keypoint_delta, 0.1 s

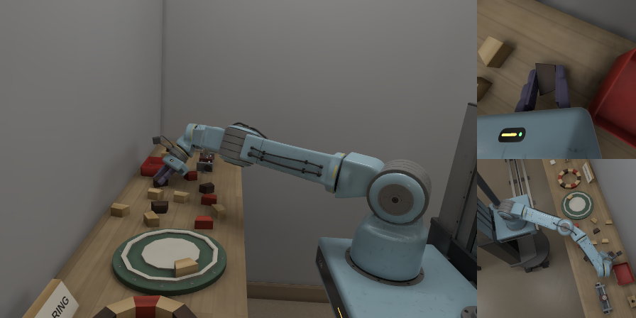R -233 442 1164, -60 66 -45, -61 0 79, 27. Camera 1315, 2 29 96, 100 -8 0

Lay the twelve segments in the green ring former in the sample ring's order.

R500489500494500506505500492
